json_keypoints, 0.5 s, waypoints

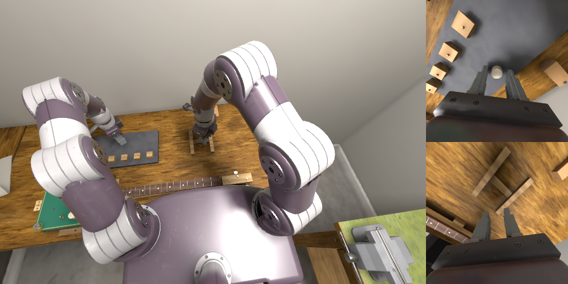R 396 -30 108, 0 0 -100, 80 -60 0, 31. L 483 357 39, -1 0 -100, 87 49 -1, 40. Base. Camera 8 -7 785, 47 -7 -88, -14 -99 0
{"right": {"points": [396.3, -29.6, 228.1, 375.6, -14.6, 108.1, 416.3, -45.3, 108.1]}, "left": {"points": [484.4, 357.5, 158.9, 509.5, 372.0, 38.6, 456.9, 342.1, 39.2]}, "base": [0.0, 0.0, 0.000]}

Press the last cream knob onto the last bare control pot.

{"right": {"points": [396.1, -29.8, 228.1, 375.5, -14.9, 108.1, 416.1, -45.7, 108.1]}, "left": {"points": [483.8, 357.3, 149.2, 509.1, 371.9, 28.9, 456.5, 342.0, 29.4]}, "base": [0.1, 0.1, 0.000]}
